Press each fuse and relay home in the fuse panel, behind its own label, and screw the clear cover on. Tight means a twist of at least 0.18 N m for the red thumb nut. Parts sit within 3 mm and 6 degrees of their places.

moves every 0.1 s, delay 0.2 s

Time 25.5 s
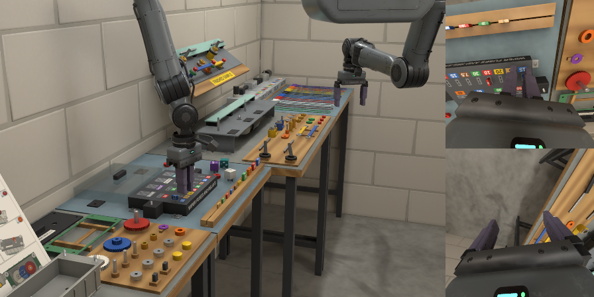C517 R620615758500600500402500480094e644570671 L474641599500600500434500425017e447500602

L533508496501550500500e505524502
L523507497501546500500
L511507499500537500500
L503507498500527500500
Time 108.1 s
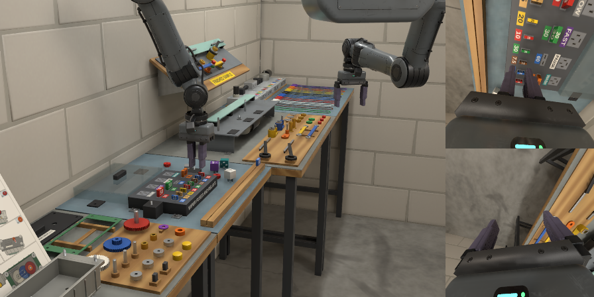C517 R620616758500600500402500480094e644570671 L481636638500600499406500533022e447503610

L541505546500501500500e513536540
L542507545e518537542
L542507545e522535544
L542507545
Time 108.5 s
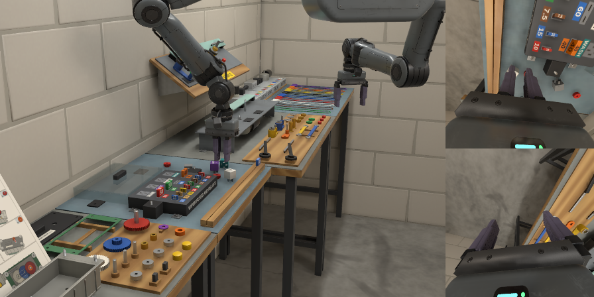C517 R620616758500600500402500480094e644569671 L499637658500600499406500534022e451519626

L541507544
L538506539
L530504531
L521504522
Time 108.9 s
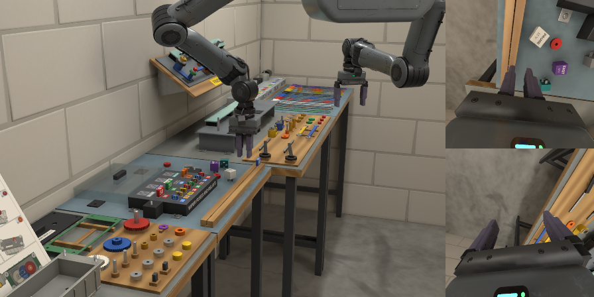C517 R620616758500600500402500480094e644569671 L518641678500600499406501534022e462534645

L510506512
L502507503
L499505499
hold
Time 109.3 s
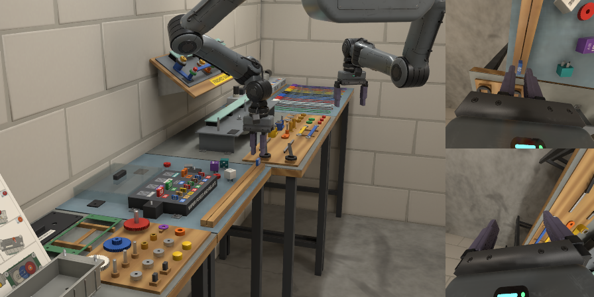C517 R620616758500600500402500480094e644569671 L528643689500600499406500534022e471539654

hold
hold
hold
L500507500
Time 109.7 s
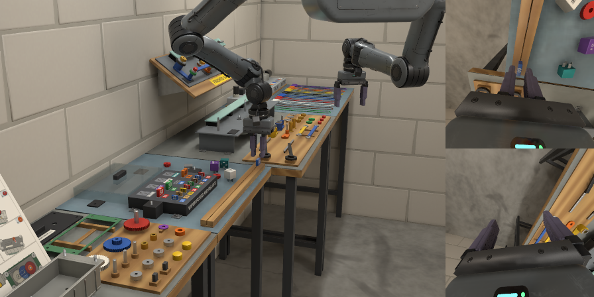C517 R620616758500600500402500480094e644569671 L528644689500600499406500534022e471540654

L501514501
L501515500
L501512500e504502502
L499507500
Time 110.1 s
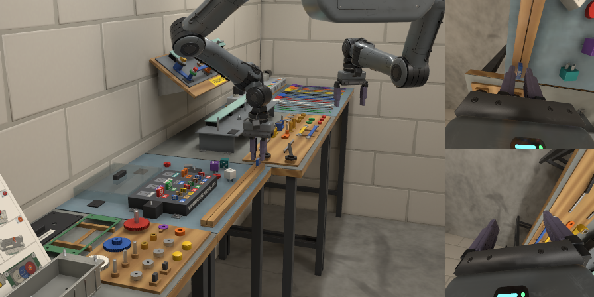C517 R620616758500600500402500480094e644569671 L528648689500600499406501534022e472541654

hold
hold
L500500499500500500478
hold
L500500500
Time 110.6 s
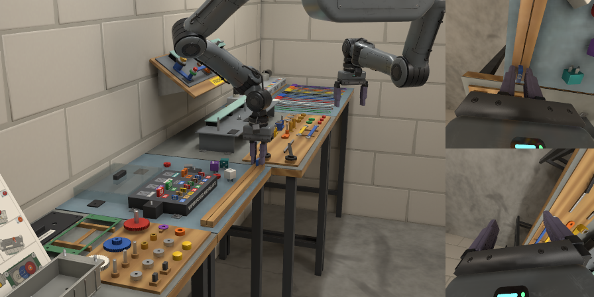C517 R620616758500600500402500480094e644569671 L528651689500600499406500534022e473542655

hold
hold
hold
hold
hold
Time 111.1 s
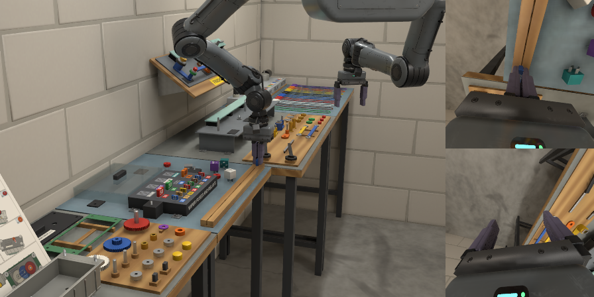C517 R620616758500600500402500480094e644569671 L528651689500600499406500534008e473542655

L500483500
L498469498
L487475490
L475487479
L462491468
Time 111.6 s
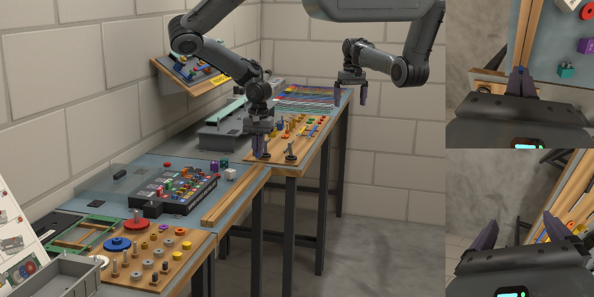C517 R620615758500600500402500480094e644569671 L527642688500600499406500534008e471539654

L453490462
L450490460e468465457
L451491460e473462458
L451492460
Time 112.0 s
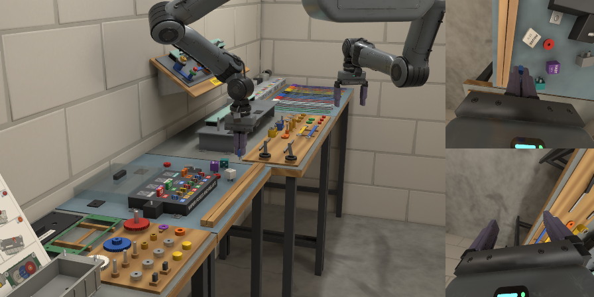C517 R620616758500600500402500480094e644569671 L509638673500600499406500534008e458530640

L451493459
L451494460500499500500
L451495461
L453500462
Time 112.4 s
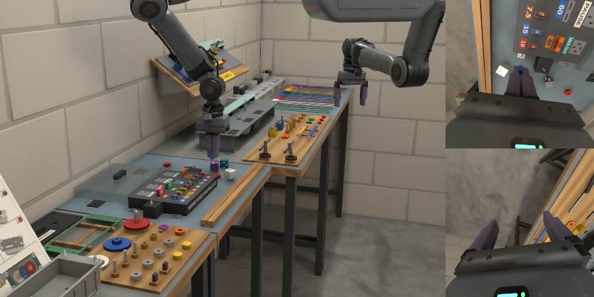C517 R620616758500600500402500480094e644569671 L487634655500600499406500534008e448513621

L456506464
L465513471
L476517480
L488517490
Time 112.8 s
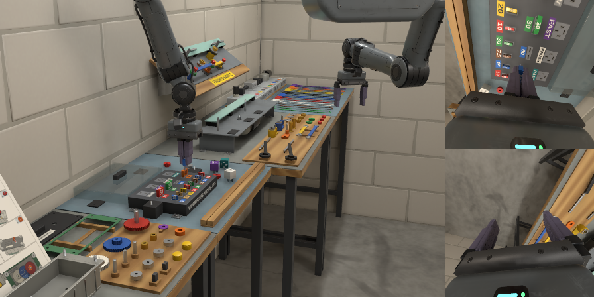C517 R620616758500600500402500480094e644569671 L467635639500600499406500533008e446500609

L497514497
L500508500
hold
hold
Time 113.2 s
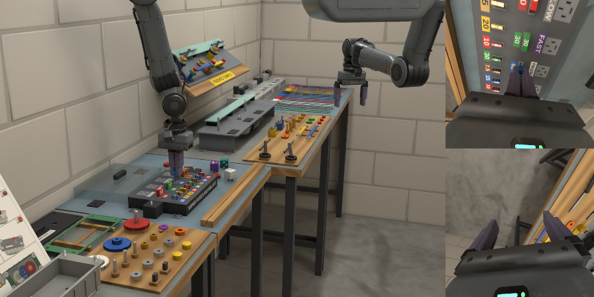C517 R620616758500600500402500480094e644569671 L463642635500600499406501533008e447502609

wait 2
L500501501
L500504501
L500508501
L500512500
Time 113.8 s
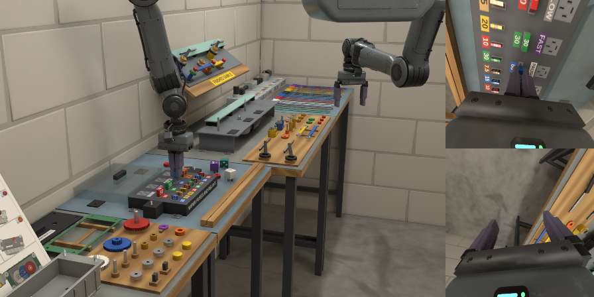C517 R620616758500600500402500480094e644569671 L463643635500600499406500533008e447503610

L500515500
L500515500
L500512500
hold
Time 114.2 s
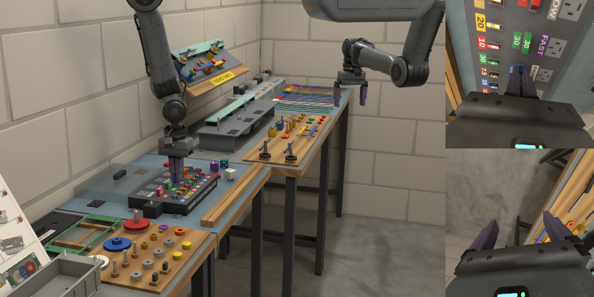C517 R620616758500600500402500480094e644569671 L463646635500600499406501533008e447507611

hold
hold
L500505500
L500500500
L500499500
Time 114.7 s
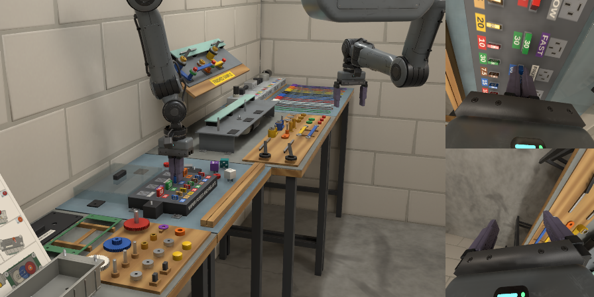C517 R619616758500600500402500480094e644569671 L463646635500600499406501533008e447507611

hold
hold
hold
L500498500500500500514
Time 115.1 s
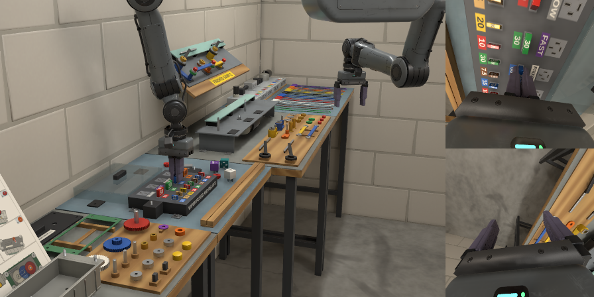C517 R620616758500600500402500480094e644569671 L463646635500600499406500533008e447507611

hold
hold
hold
hold
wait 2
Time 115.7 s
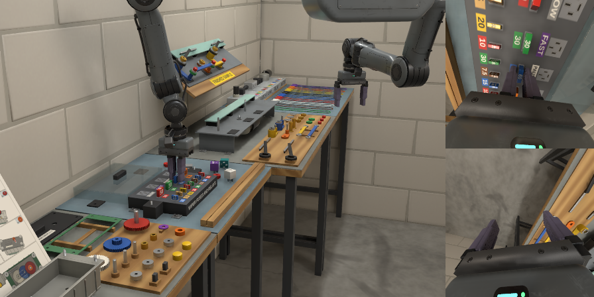C517 R620615758500600500402500480094e644569671 L463646635500600499406500533022e447506611

hold
L499489500
L501479503500500500520
L508482514500498500500
L517491527500496500500
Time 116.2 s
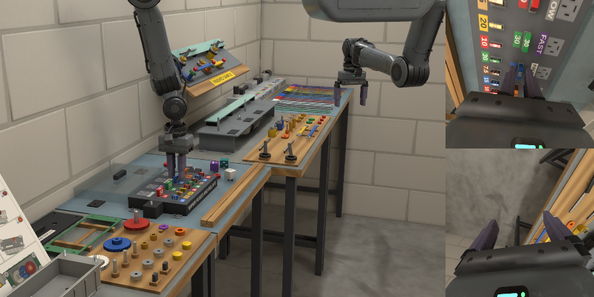C517 R620616758500600500402500480094e644569671 L463642635500600499406500533022e447504610

L526495541500494499500
L531496549500493500500
L532497553500493500500e504524531
L532501553500492500500
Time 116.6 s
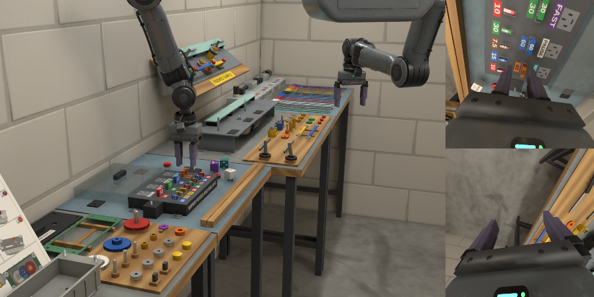C517 R620616758500600500402500480094e644569671 L471638649500600499404501526041e447505612

L530507551500492500500
L529513546499493500500
L523513537500493500500
L516509527500493500500
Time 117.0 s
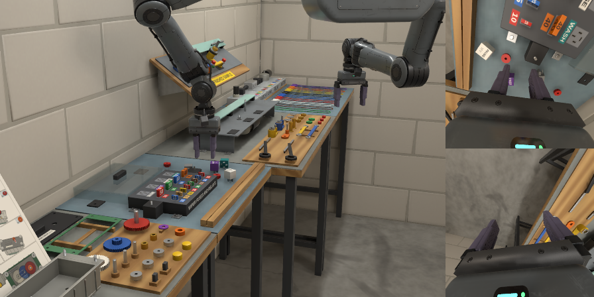C517 R620616758500600500402500480094e644569671 L485640672501600499401501515042e450517627

L507508513500494500500
L503508504500496500500
L500506499
hold
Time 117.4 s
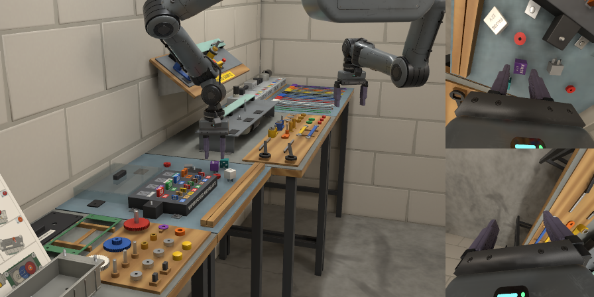C517 R620615758500600500402500480094e644569671 L491644682501600499400501505042e455526637

hold
hold
hold
L500507500
L500515501
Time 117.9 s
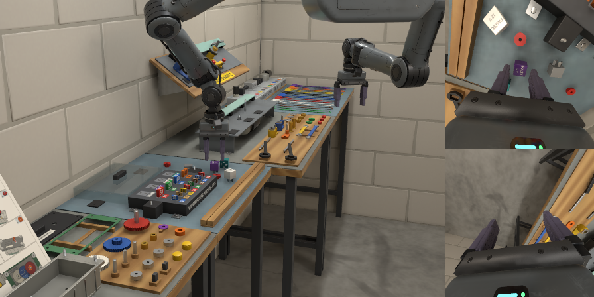C517 R620616758500600500402500480094e644569671 L491645682501600499400501505042e456527637

L500517501
L500515500
L500509499
hold
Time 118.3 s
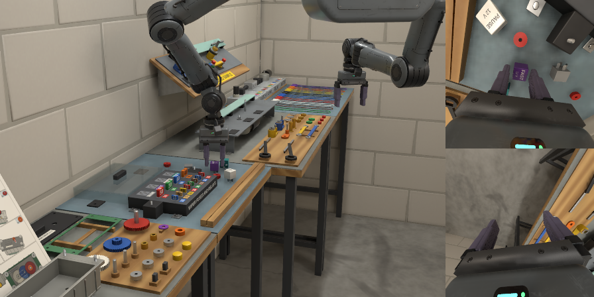C517 R620616758500600500402500480094e644569671 L491651683501600499400501505042e458530639

hold
L500500501500500500460
L500500500500500500460
L500499500500500500460
hold
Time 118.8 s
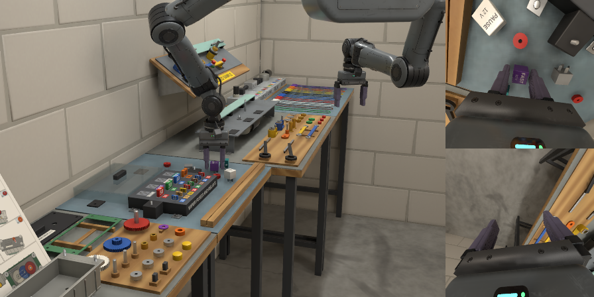C517 R620616758500600500402500480094e644569671 L491653682501600499400501505042e458531639

L500500501500500500467
hold
L500500500
hold
hold
